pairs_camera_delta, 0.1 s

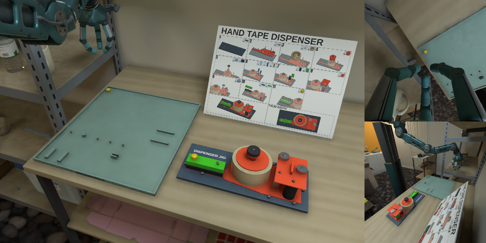R -290 -257 995, 1 77 63, 17 62 -76, 24, tips 0 -20 153, 18 10 153, -18 10 153. Base. Camera 614, -1 -78 -63

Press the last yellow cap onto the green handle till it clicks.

position x=+0 y=+10 z=+8 grip=+1 thumb thumb_x=+0 thumb_y=+0 thumb_z=+0 index index_x=+0 index_y=+0 index_z=+0 middle middle_x=+0 middle_y=+0 middle_z=+0 | base forward=+0 left=+0 turn_left=+0.0
